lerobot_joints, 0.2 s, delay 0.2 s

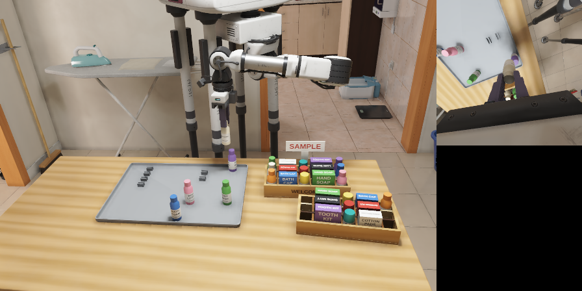R joints -7 97 71 137 72 97 8, 381 -275 213, 0 -1 -100, -64 77 -1, 20. Torso joints 685. Base. Camera 1364 -864 759, -76 43 -49, 53 85 -7
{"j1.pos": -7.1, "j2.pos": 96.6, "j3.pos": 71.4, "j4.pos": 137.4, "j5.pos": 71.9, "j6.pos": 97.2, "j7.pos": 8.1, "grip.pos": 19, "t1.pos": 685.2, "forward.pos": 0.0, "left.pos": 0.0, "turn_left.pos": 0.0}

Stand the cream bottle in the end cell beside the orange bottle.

{"j1.pos": -22.0, "j2.pos": 97.3, "j3.pos": 72.5, "j4.pos": 132.6, "j5.pos": 72.9, "j6.pos": 97.6, "j7.pos": 27.0, "grip.pos": 10, "t1.pos": 685.3, "forward.pos": -0.1, "left.pos": 0.0, "turn_left.pos": 0.0}
